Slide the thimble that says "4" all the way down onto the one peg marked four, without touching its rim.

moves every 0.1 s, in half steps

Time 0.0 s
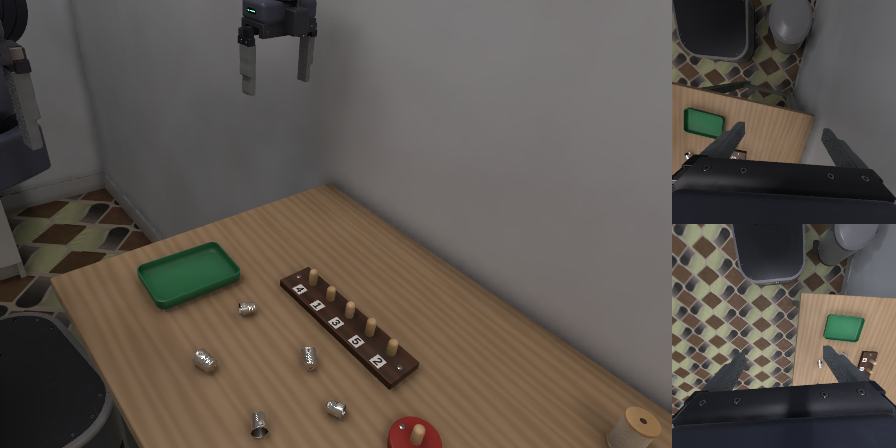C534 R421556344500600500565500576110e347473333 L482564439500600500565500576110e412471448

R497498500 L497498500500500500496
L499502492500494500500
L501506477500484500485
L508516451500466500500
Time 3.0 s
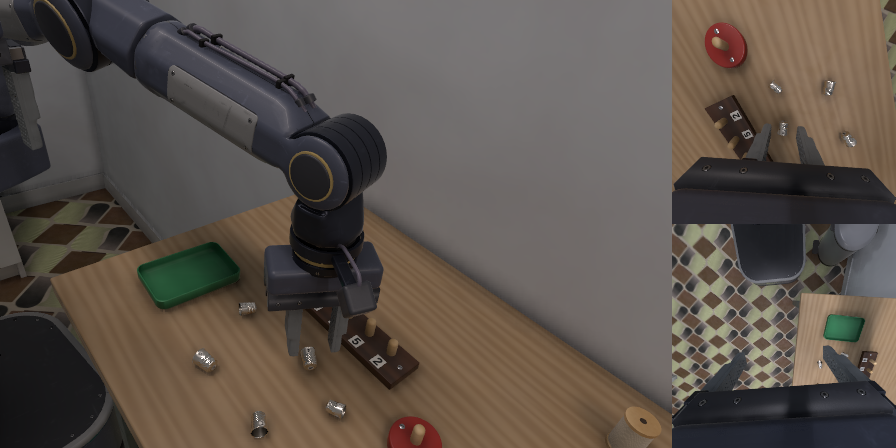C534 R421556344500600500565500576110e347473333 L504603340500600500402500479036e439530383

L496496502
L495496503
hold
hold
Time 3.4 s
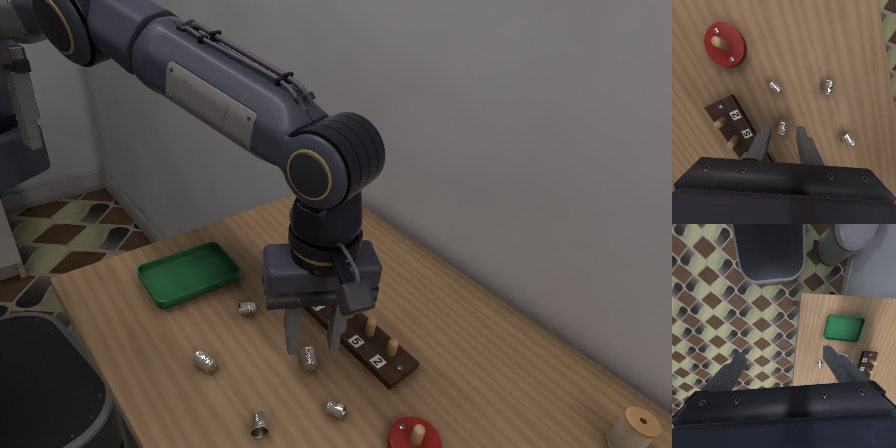C534 R421556344500600500565500576110e347473333 L503603340500600500402500479036e438529383

hold
L496512502
L497528503
L499536502
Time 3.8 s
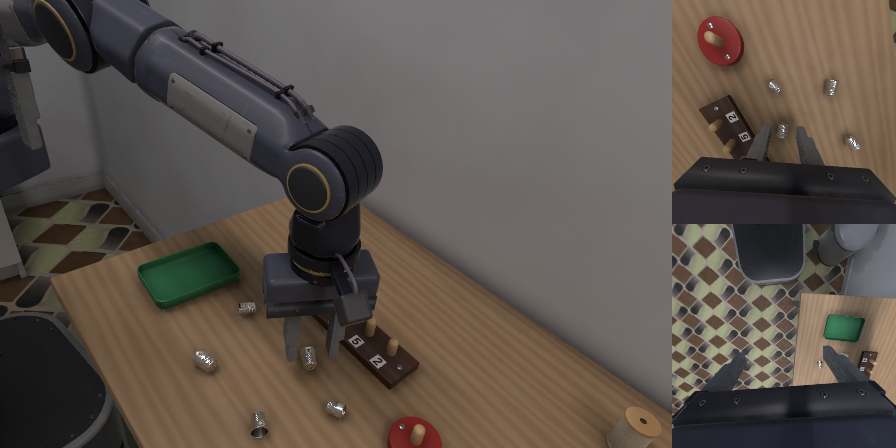C534 R421556344500600500565500576110e347473333 L503607341500600500402500479036e439531383

L497534500
L497528500
L496520502
L499508502
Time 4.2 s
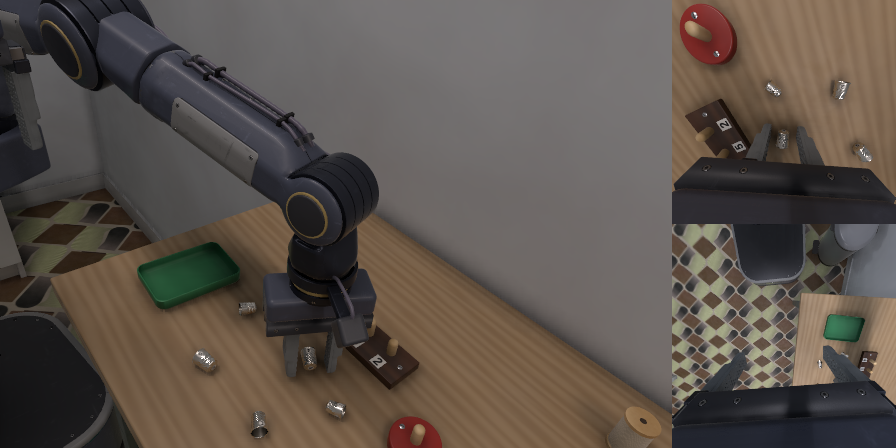C534 R421556344500600500565500576110e347473333 L503613340500600500402500479036e439535382

hold
hold
L496498502500500500496
hold
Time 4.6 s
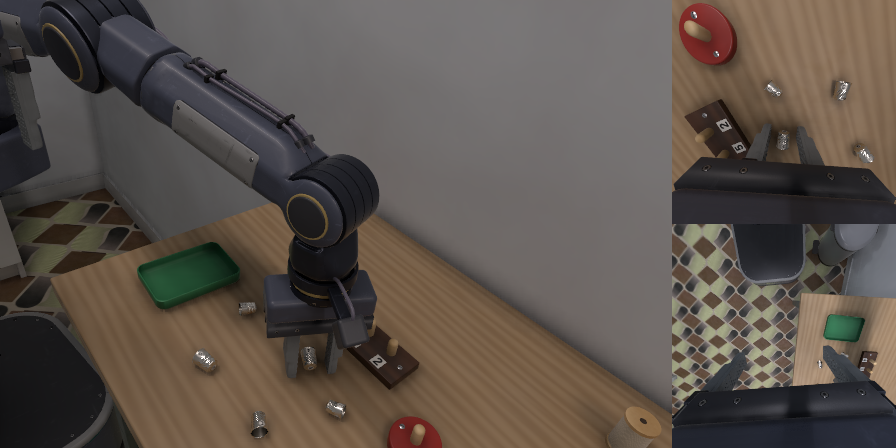C534 R421556344500600500565500576110e347473333 L504613340500600500402500479035e439536383

L496498502
L496498502500500500496
hold
L496498502500500500496
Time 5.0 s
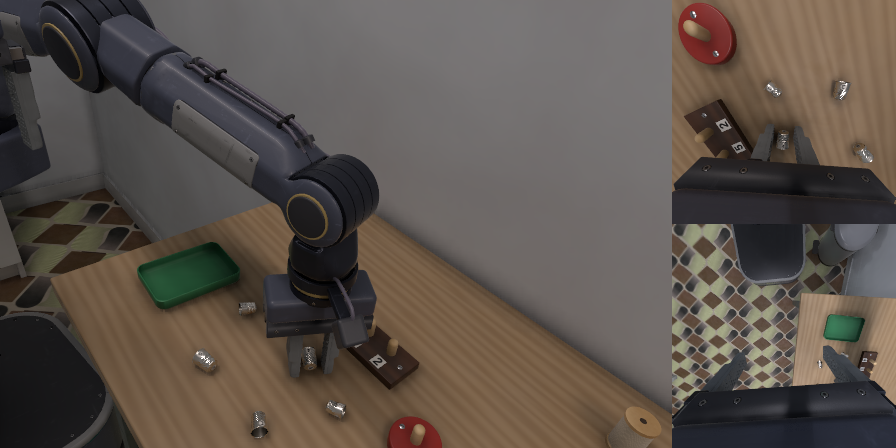C534 R421556344500600500565500576110e347473333 L503613340500600500402500479024e439536383

hold
L497498500500500500496
hold
L496498502500500500496
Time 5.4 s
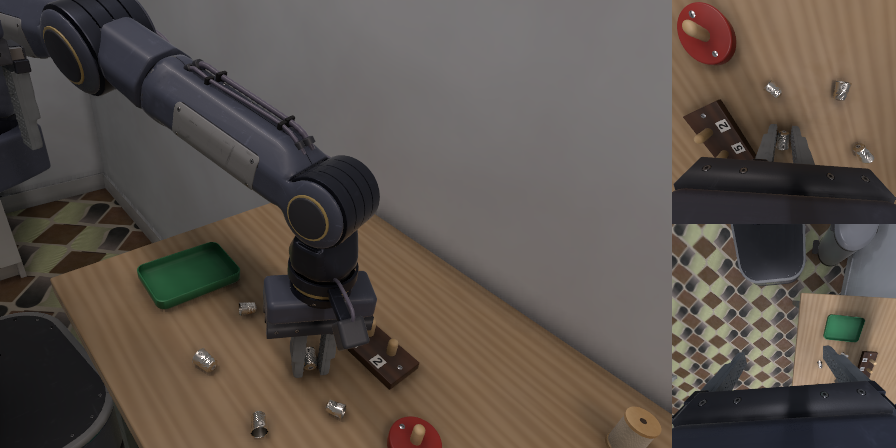C534 R421556344500600500565500576110e347473333 L503613340500600500402499479017e439537383

hold
L497496500498500499496
hold
hold
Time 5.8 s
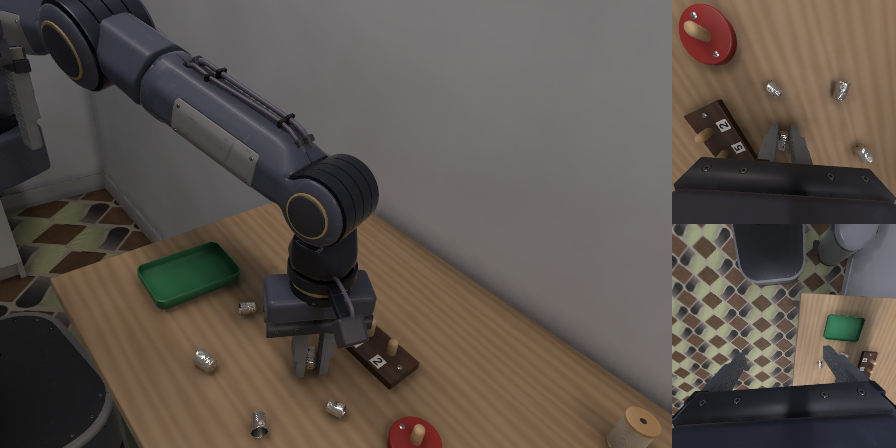C534 R421556344500600500565500576110e347473333 L503613340500600499402500479016e439536383

L496496502
L497484503
L497472503
L496468502
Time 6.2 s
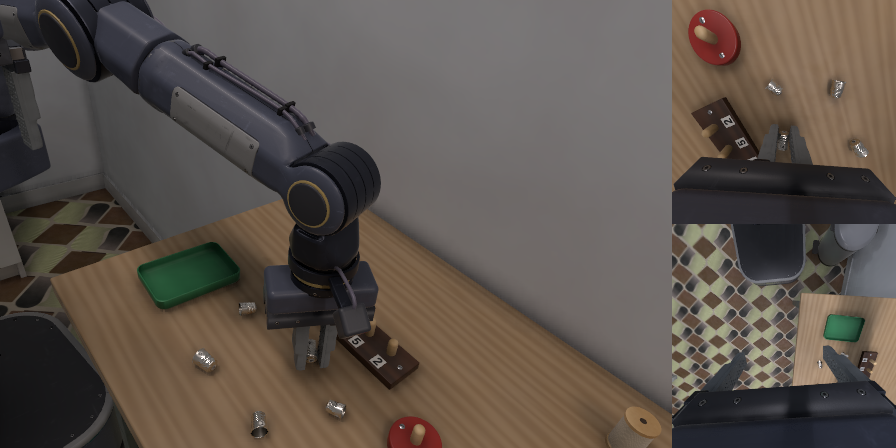C534 R421556344500600500565500576110e347473333 L503609341500600499402500479016e439533383

L496474502
L497484500
L497492500
hold
hold
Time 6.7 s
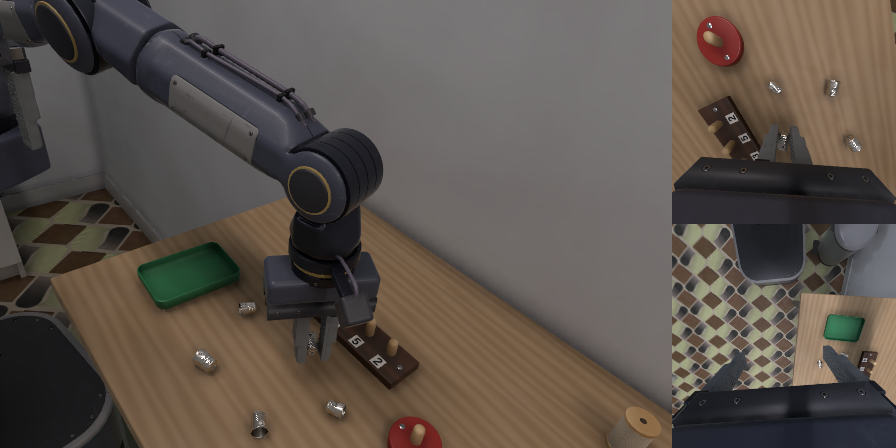C534 R421556344500600500565500576110e347473333 L503607340500600499402500479016e439531383

L487498518500510500500
L474498536500520500500
L464492551500528500500
L460492556501530498500
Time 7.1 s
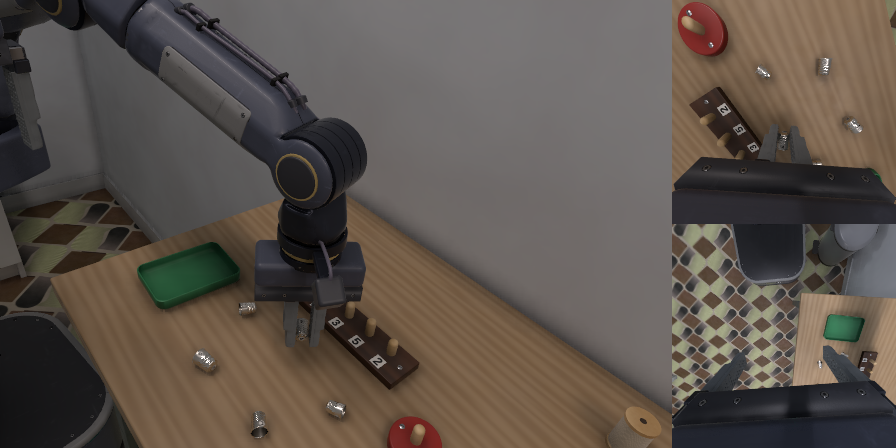C534 R421556344500600500565500576110e347473333 L499607347500600499400500492016e436518384

L467504545501524498500
L478518529502516501500
R498500499 L490526512
L496528505
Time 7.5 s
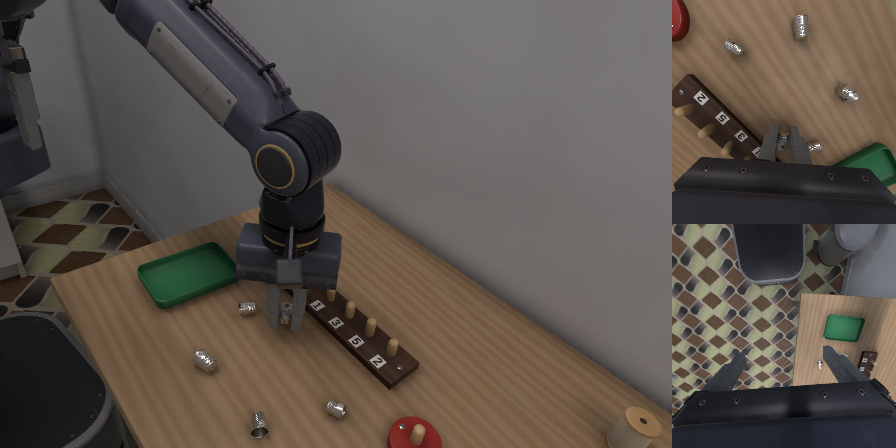C534 R421556344500600500565500576110e347473333 L495610354500600500400500505016e435511387

L499522502500500500500
L497510500500500500512
L497502500
hold
